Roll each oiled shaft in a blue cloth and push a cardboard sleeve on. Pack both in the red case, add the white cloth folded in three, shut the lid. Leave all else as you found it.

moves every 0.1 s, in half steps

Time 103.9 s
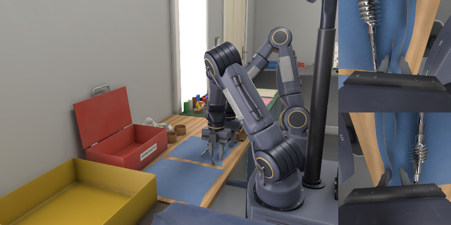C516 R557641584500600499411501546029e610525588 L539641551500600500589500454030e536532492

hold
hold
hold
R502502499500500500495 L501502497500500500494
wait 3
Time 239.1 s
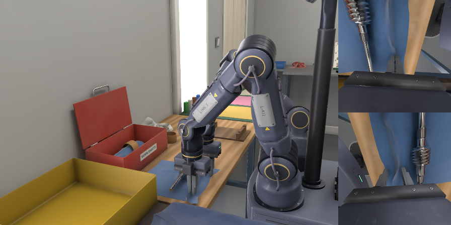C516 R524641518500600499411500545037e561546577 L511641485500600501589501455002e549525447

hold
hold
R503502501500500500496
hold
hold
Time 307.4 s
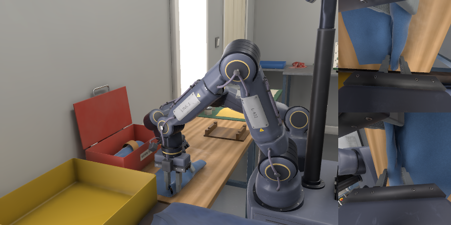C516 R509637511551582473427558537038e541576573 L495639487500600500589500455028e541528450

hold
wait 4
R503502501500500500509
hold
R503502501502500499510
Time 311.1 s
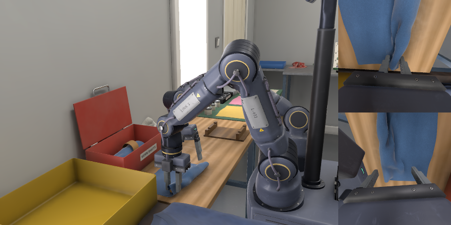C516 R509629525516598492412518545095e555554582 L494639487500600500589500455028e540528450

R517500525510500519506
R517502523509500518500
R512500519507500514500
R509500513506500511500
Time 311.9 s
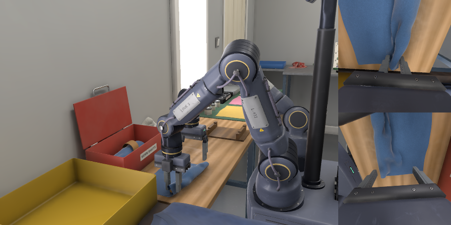C516 R512629530501600500411501546101e563547585 L494639487500600500589500455028e540528450

hold
hold
hold
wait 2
R504502500
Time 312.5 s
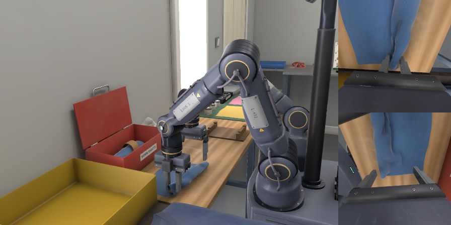C516 R512629530501600500411501546104e563547585 L494639487500600500589500455028e540528450

R508508498501500502497
R512516496
R513522495
R514526497
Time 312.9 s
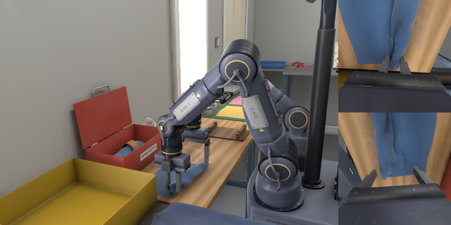C516 R514632530500600500411500546103e563547585 L495639487500600500589500455028e540528450

R512526498
R506524499
R503524501
R503520501
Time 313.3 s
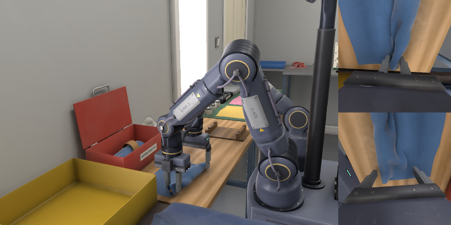C516 R515638529500600500411500546101e561549585 L494639487500600500589500455028e540528450

R503516501
R502512499498500501497
R502508499498500501490
R504504500500500500500
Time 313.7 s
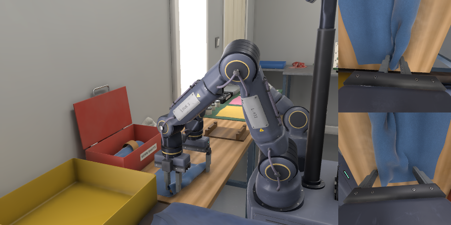C516 R515641529500600500411500546101e560550585 L494639487500600500589500455028e540528450

R504502500500500500482
R504500500
R504498500500500500488
hold
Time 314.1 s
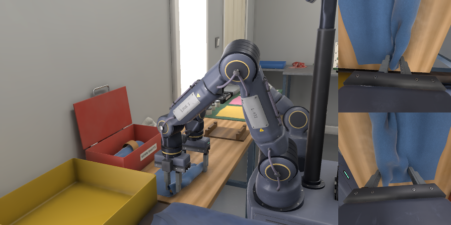C516 R516641529500600500411500546076e560550585 L494639487500600500589500455028e540528450

R505498497500500500490
R505498497500500500490
R504498498500500500492
R504498500
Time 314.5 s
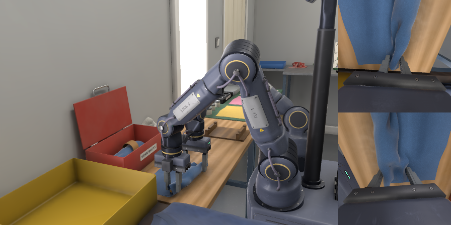C516 R516641529500600500411500546066e560550584 L495639487500600500589500455028e540528450

R504500500500500500490
R506498499
R506498499500500500490
R504498500500500500490
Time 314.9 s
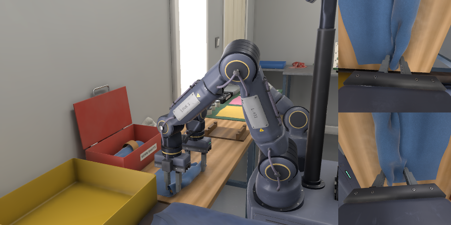C516 R517641529500600500411500546050e561549584 L494639487500600500589500455028e540528450

R504500500500500500490
R504500500500500500490
R504498498500500500492
hold
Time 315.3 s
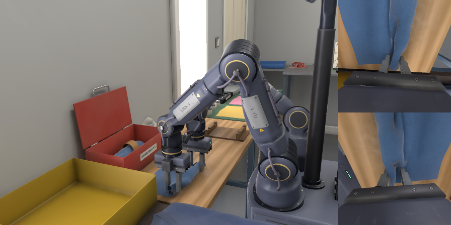C516 R517641528501600500411501546032e561549584 L494639487500600500589500455028e540528450

R503498501498500501495
R504500500
hold
hold
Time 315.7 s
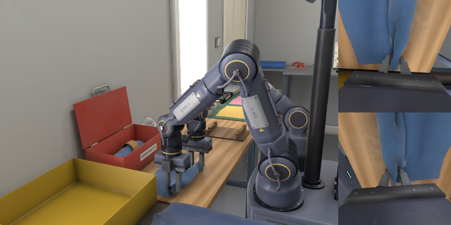C516 R517641528500600499411501546027e561549585 L495639487500600500589500455028e540528450

hold
hold
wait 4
R503498501501500502503 L503498501501500502503
hold
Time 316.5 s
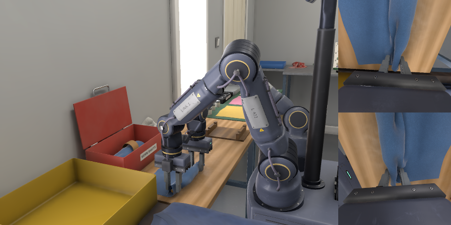C516 R517641528500600499411500546027e561549584 L495639487500600500589500455029e540528450

R503498501500500500506 L502498499500500500506
hold
hold
hold
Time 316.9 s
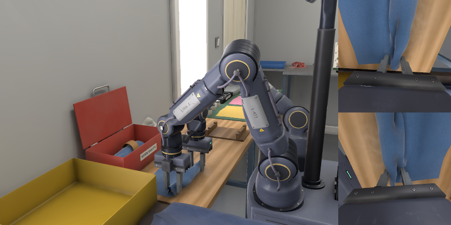C516 R517641528500600499411500546033e561549584 L494639487500600500589500455034e540528450

R502498499500500500505 L503498501500500500505
hold
hold
R503498501
R503496501500500500503 L501494502500500500503
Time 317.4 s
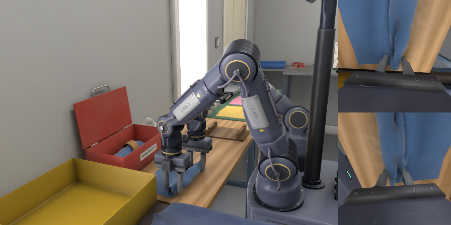C516 R517641528500600499411500546038e561549584 L494639487500600500589500455039e540528450

R503490501 L501488502
R501482502 L500480500
R501474502 L500474500
R501472502 L496470502
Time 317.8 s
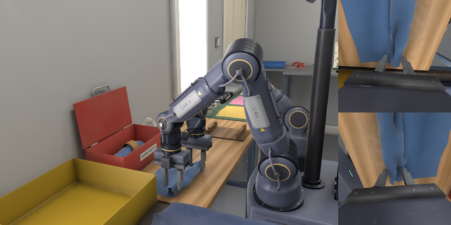C516 R517638528500600499411501546041e562548585 L494635487500600500589500455042e542527449

R503470501 L495470503
R502470499 L490472503
R501470497 L484472504
R498474492500500500497 L478476505
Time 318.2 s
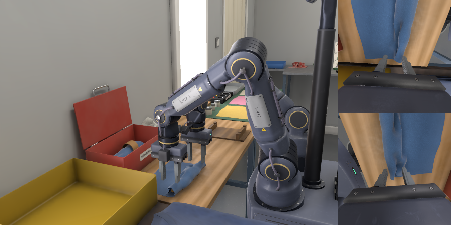C516 R517632528500600499411501546041e564546585 L492630487500600500589500455042e544527449

R495480487 L475480504
R493488479 L473484505
R492494468e482510482 L476484506
R492496463 L482486505
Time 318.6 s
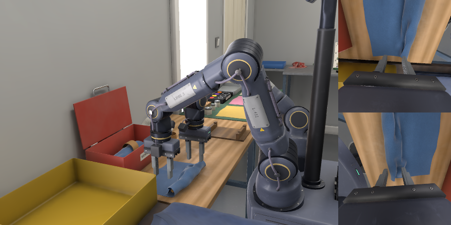C516 R516629523500600499411501546038e562546582 L486626488500600500589500455042e541528450

R491496466501500502489 L488490502
R491496466501500502483 L494494501
R492498463 L498496501
R490498464500500500496
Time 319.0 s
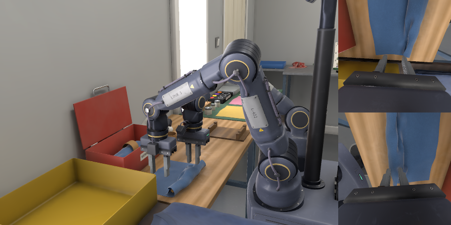C516 R513628516500600500411500546021e559548576 L484625489500600500589500455042e541528450

R492498468
R494498476
R499498485
R501498493
